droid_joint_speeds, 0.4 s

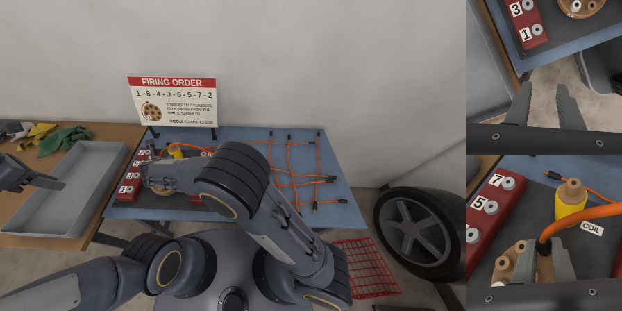R joints -71 62 -10 81 -58 29 81, 404 320 155, 62 34 -71, 49 -87 1, 16. L joints -11 -24 -44 93 -23 86 -62, 217 502 318, 19 -9 -98, -43 -90 0, 28. Torso joints 494. Base. Head 3 53. Camera 45 7 700, 60 3 -80, 5 -100 0

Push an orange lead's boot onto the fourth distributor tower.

[0.05, 0.12, 0.00, -0.12, 0.00, -0.03, -0.02, 1.00, 0.00, 0.00, 0.00, 0.00, 0.00, 0.00, 0.00, 0.74, 0.000, 0.000, 0.000, 0.000, 0.00, 0.00]
